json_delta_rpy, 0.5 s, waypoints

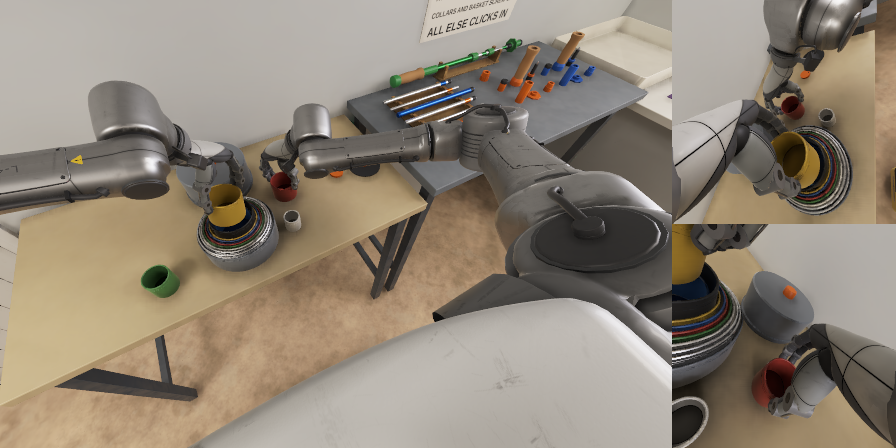R 663 -157 57, 0 0 -100, 86 50 0, 62, tips 12 12 134, 26 89 136, 7 91 135, -11 46 61. L 567 -8 177, -12 13 -98, -68 71 18, 72, tips 11 -6 134, 26 -93 135, 7 -95 135, -11 -46 60. Base. Camera 120 -35 621, 50 -27 -82, -47 -88 0

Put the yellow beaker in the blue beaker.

{"right": {"position": {"x": 0.2, "y": 0.1, "z": -0.2}, "rotation": {"roll": -0.1, "pitch": 0.0, "yaw": 0.0}, "grip": 0.46, "thumb": {"thumb_x": 0.0, "thumb_y": 14.1, "thumb_z": -1.0}, "index": {"index_x": -0.7, "index_y": -6.9, "index_z": -1.0}, "middle": {"middle_x": 0.0, "middle_y": -7.1, "middle_z": -1.0}, "ring": {"ring_x": 0.0, "ring_y": 0.1, "ring_z": 0.0}}, "left": {"position": {"x": 4.3, "y": -2.0, "z": -27.9}, "rotation": {"roll": -1.6, "pitch": -1.5, "yaw": 0.0}, "grip": 0.55, "thumb": {"thumb_x": -2.0, "thumb_y": -14.1, "thumb_z": -0.2}, "index": {"index_x": -0.4, "index_y": 6.7, "index_z": 0.0}, "middle": {"middle_x": 0.2, "middle_y": 7.0, "middle_z": -0.3}, "ring": {"ring_x": 0.0, "ring_y": 0.9, "ring_z": 0.6}}}
